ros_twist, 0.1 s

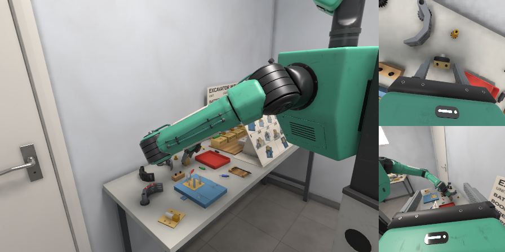R 582 -147 435, -7 100 -7, 100 7 5, 110. L 602 293 43, 37 23 -90, 54 -84 1, 60. Base. Camera -344 689 546, 87 -39 -30, -42 -91 -5

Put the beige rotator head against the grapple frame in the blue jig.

right_twist: {linear: {x: 0.000, y: 0.000, z: 0.000}, angular: {x: 0.00, y: 0.00, z: 0.00}}
right_gripper: {position: 0.110}
left_twist: {linear: {x: 0.001, y: -0.006, z: -0.011}, angular: {x: 0.00, y: 0.00, z: 0.00}}
left_gripper: {position: 0.031}
cmd_vel: {linear: {x: 0.000, y: 0.000}, angular: {z: 0.00}}
